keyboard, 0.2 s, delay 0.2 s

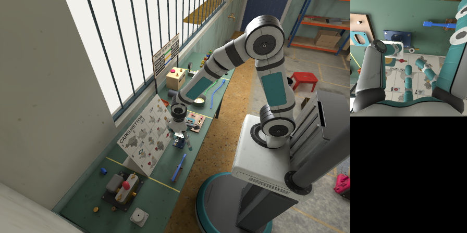R 8 796 610, -2 100 9, -97 1 -25, 44, tips 0 -38 146, 112 -36 129, 16 21 147, -16 21 147, -112 -36 129. Base. Camera 935, -1 73 68, 100 1 0

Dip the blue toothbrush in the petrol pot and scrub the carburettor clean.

> a3 f5 s20 i1 e6 x18 thumb 0 3 -1 middle -1 -2 -1 ring 1 -2 -1
